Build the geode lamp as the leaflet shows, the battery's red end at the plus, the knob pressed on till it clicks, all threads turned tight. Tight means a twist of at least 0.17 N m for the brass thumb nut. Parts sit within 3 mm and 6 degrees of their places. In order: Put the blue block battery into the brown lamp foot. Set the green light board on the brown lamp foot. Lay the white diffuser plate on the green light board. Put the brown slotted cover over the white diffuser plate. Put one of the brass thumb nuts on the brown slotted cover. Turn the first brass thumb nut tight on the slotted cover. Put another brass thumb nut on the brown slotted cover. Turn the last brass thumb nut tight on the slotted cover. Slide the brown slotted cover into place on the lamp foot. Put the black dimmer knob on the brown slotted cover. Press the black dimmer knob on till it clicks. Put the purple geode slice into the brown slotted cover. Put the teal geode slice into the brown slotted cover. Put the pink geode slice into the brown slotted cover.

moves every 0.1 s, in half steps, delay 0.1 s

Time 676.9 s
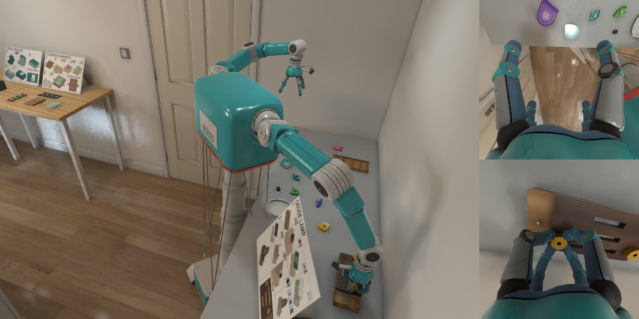C535 R607748414500600500585500552018t500483622i516500622m500515623r485500622e568634425 L571654643500600500545500411126t500573623i573500623m500427623r427500623e515620687

R499496502500524500500t500499500i501500500m500501500r499500500
Rt500498500i502500500m500502500r498500500
Rt500497500i503500500m500503500r498500500
Rt500497500i504500500m500503500r498500500
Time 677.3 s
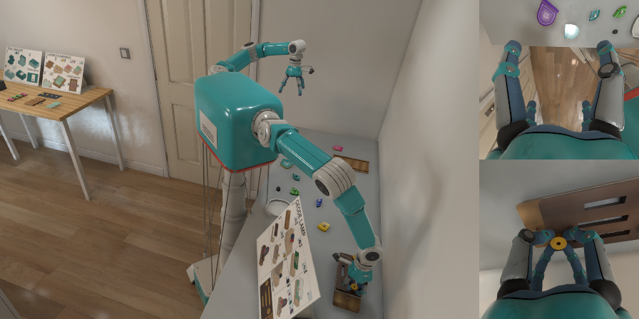C535 R607748414500600499597500525022t500481623i518500623m500517623r482500623e569634425 L570654643500600500545500411126t500573623i573500623m500427623r427500623e515620687

Ri503500500r498500499
R499498498t500499500
Rm500502500r498500500
Rt500499500i501500500m500503499
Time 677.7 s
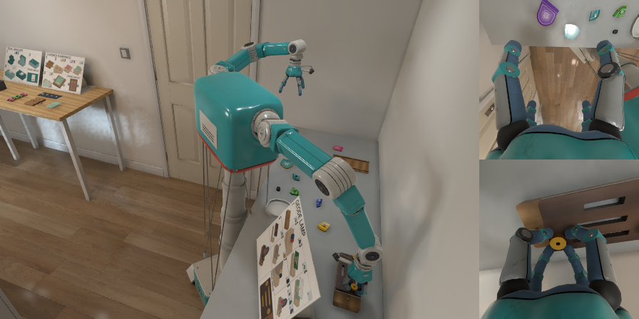C535 R607748414500600499597500526028t500478623i521500622m500520623r480500622e569634425 L570654643500600500545500411126t500573623i573500623m500427623r427500623e515620687

R498498501502492499500i502500501m500503500r498500501
R498498501500452500500
R499498498500408500500
R500498500500388500500t500499500
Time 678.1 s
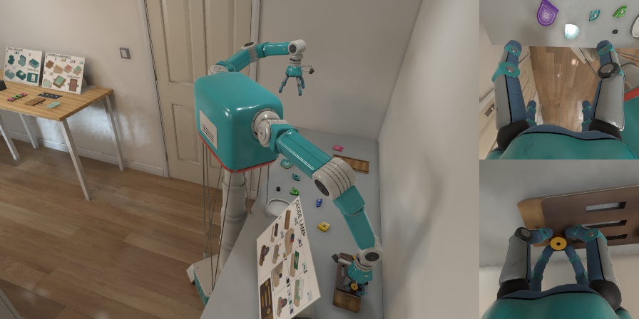C535 R607748414500600500592500540031t500478623i522500623m500523623r478500623e569634425 L570654643500600500545500411126t500573623i573500623m500427623r427500623e515620687

R498498501499384498500
R498498501499382498500
R499498498499384498500
R499498498499384498500
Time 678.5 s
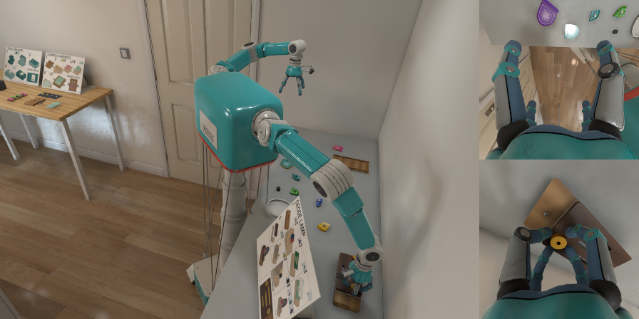C535 R607748414500600500529500596033t500477623i523500623m500523623r477500623e567635425 L570654643500600500545500411126t500573623i573500623m500427623r427500623e516620687

R500496500499384498500e488508493 Le500500500
R498496501500384500500
R498498499498384501500
R500498500499382498500
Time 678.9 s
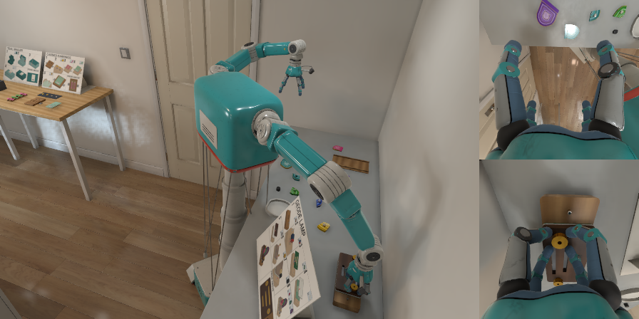C535 R607748414500600500446500584033t500477623i523500623m500523623r477500623e565636423 L570654643500600500545500411126t500573623i573500623m500427623r427500623e516620687

R500498500499384498500
R500498500499384498500
R498498501499384498500
R498498499499384498500
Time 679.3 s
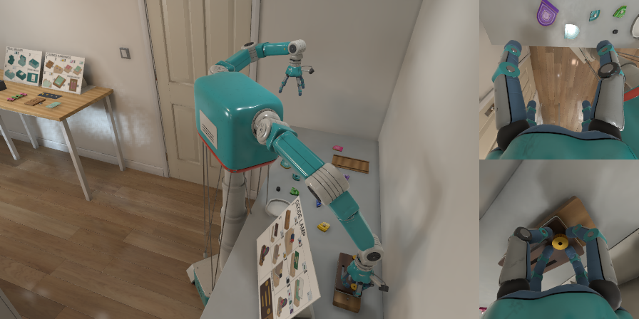C535 R607748414500600500401500511033t500477623i523500623m500523623r477500623e563637423 L571654643500600500545500411126t500573623i573500623m500427623r427500623e515620687

R499498498500384500500
R500498500500382500500
R500498500499384498500
R498498499499384498500
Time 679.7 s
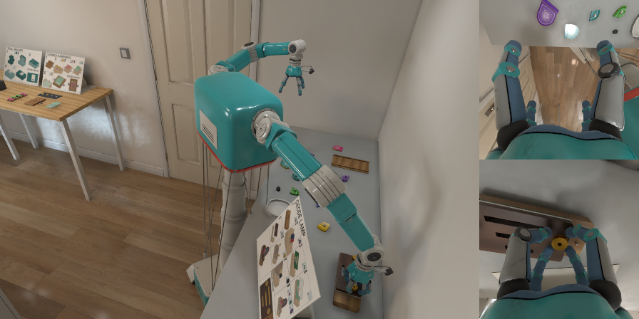C535 R607748414500600500428500431033t500477623i523500623m500523623r477500623e562639422 L570654643500600500545500411126t500573623i573500623m500427623r427500623e515620687

R500496500499384498500
R499496498499384498500
R498498501500392500500t500503501i495500500m500495500r505500500
R500498500500432500500t500504501
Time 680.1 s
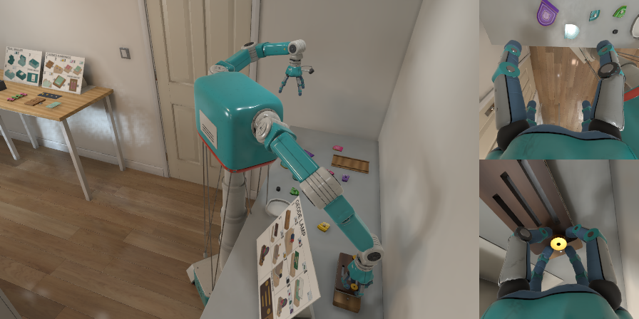C535 R607748414500600500507500400033t500477623i523500623m500523623r477500623e560640421 L570654643500600500545500411126t500573623i573500623m500427623r427500623e515620687

R499498498500474500500t500505500i494500500m500494500r506500500
Rt500506500i494500500m500494500r501500500
Rt500506500i494500500m500494500
Rt500501500i498500499m500497499r503500499
